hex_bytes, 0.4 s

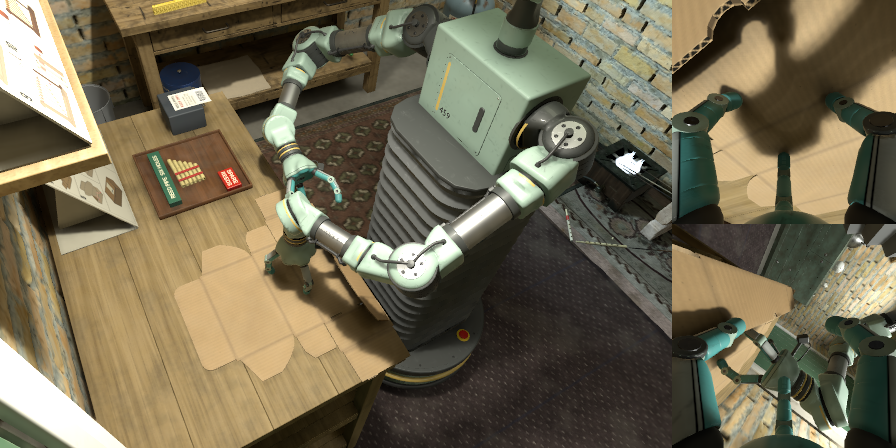R 19 948 769, 46 35 -82, 17 -94 -31, 101, tips 0 -56 147, 51 30 147, -51 30 147. L -28 1042 643, -1 100 1, 49 1 -87, 103, tips 0 59 146, 52 -30 147, -51 -30 147. Base. Camera 1860, 6 79 61, 100 -7 0

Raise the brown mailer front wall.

A2493B7767DF80080040B8007DC7FE8008008008008008007FC8028038008008003C18008008008008008007F37FE7F3800800800
